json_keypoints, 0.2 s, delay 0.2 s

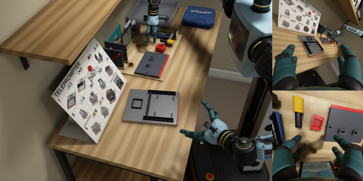R 424 -440 104, 3 13 -99, 24 96 13, 82, tips 19 -49 131, 19 49 131, -19 49 131, -19 -49 131. L 321 293 217, 49 -83 -26, -64 -54 54, 112, tips 19 66 131, 19 -66 131, -19 -66 131, -19 66 131. Base. Camera 521 958 1024, 1 -72 -69, -100 4 -5
{"right": {"points": [420.5, -455.4, 222.7, 412.5, -489.1, 96.9, 436.5, -390.9, 110.5], "thumb": [18.6, -49.3, 131.3], "index": [18.6, 48.8, 130.9], "middle": [-18.6, 48.8, 130.9], "ring": [-18.6, -48.8, 130.9]}, "left": {"points": [262.1, 393.0, 247.6, 278.3, 257.1, 252.1, 362.9, 328.7, 181.0], "thumb": [18.6, 66.0, 131.1], "index": [18.6, -66.1, 131.0], "middle": [-18.6, -66.1, 131.0], "ring": [-18.6, 66.1, 131.1]}, "base": [0.0, 0.0, 0.000]}

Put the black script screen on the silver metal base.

{"right": {"points": [385.6, -558.8, 207.8, 376.6, -588.0, 81.0, 407.6, -492.3, 97.8], "thumb": [18.6, -49.6, 131.3], "index": [18.6, 49.2, 130.8], "middle": [-18.6, 49.2, 130.8], "ring": [-18.6, -49.2, 130.8]}, "left": {"points": [255.3, 392.9, 238.6, 268.7, 257.1, 249.5, 358.0, 324.3, 179.7], "thumb": [18.6, 66.1, 131.0], "ring": [-18.6, 66.1, 131.0]}}
